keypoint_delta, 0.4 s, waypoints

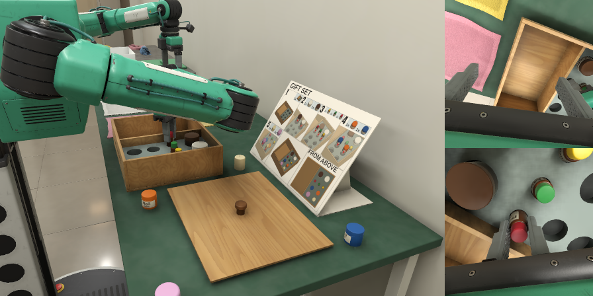R -173 449 1050, 0 100 1, -40 1 -91, 25. L -188 265 1272, 0 100 0, 52 0 -85, 110. Base. Camera 544, 1 42 91, 100 -1 0

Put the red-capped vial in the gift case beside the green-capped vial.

R500510501491500477510500522 L500500500
